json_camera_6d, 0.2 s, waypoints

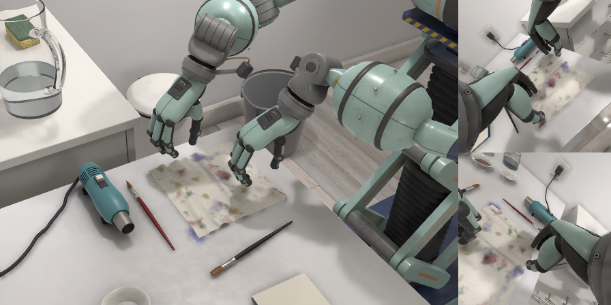R -89 -15 1163, 3 73 68, -76 45 -46, 32, tips 15 24 124, 21 70 125, 4 73 125, -13 72 121. L 54 27 1118, 3 76 65, 94 -25 24, 46, tips 15 -16 124, 21 -77 125, 4 -77 125, -12 -78 122. Camera 786, 5 -77 -64
{"right": {"position": [-0.089, -0.015, 1.163], "rotation": [0.647, 0.506, -0.571, -0.762, 0.453, -0.462], "gripper": 0.032, "thumb": [0.015, 0.024, 0.124], "index": [0.021, 0.070, 0.125], "middle": [0.004, 0.073, 0.125], "ring": [-0.013, 0.072, 0.121]}, "left": {"position": [0.054, 0.027, 1.118], "rotation": [-0.343, -0.605, 0.718, 0.939, -0.246, 0.242], "gripper": 0.046, "thumb": [0.015, -0.016, 0.124], "index": [0.021, -0.077, 0.125], "middle": [0.004, -0.077, 0.125], "ring": [-0.012, -0.078, 0.122]}}

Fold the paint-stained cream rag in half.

{"right": {"position": [-0.076, -0.020, 1.169], "rotation": [0.634, 0.509, -0.582, -0.774, 0.419, -0.475], "gripper": 0.036, "thumb": [0.015, 0.021, 0.124], "index": [0.021, 0.073, 0.125], "middle": [0.004, 0.074, 0.125], "ring": [-0.013, 0.073, 0.121]}, "left": {"position": [0.038, 0.049, 1.088], "rotation": [-0.432, -0.588, 0.684, 0.902, -0.276, 0.332], "gripper": 0.041, "thumb": [0.015, -0.015, 0.124], "index": [0.021, -0.076, 0.125], "middle": [0.004, -0.076, 0.125], "ring": [-0.012, -0.077, 0.122]}}
